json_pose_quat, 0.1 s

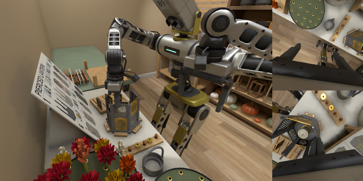R 456 67 178, 0 0 -100, 54 84 0, 2. L 306 352 311, 0 1 -100, 22 -98 -1, 110. Base. Camera 654 588 546, -43 -76 -48, -87 49 0
{"right": {"position": [0.456, 0.067, 0.178], "rotation": [0.001, 0.280, 0.960, 0.000], "gripper": 0.002}, "left": {"position": [0.306, 0.352, 0.311], "rotation": [0.003, -0.994, -0.109, -0.001], "gripper": 0.110}, "base": [0.000, 0.000, 0.000]}

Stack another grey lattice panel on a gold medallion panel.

{"right": {"position": [0.456, 0.066, 0.175], "gripper": 0.000}}
